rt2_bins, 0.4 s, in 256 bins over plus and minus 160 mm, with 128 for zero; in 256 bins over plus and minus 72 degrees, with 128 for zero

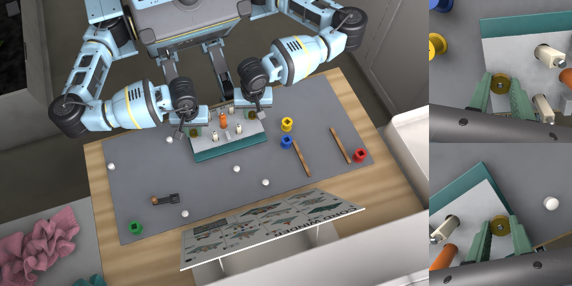R 444 -103 57, 1 0 -100, -32 -95 -1, 27. L 446 93 56, 0 0 -100, -31 -95 0, 27. Base. Camera 1017 -133 1062, -45 7 -89, 30 95 -8

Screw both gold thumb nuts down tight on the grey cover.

0 128 128 128 128 128 97 255 128 128 128 128 128 128 255 128 128 128
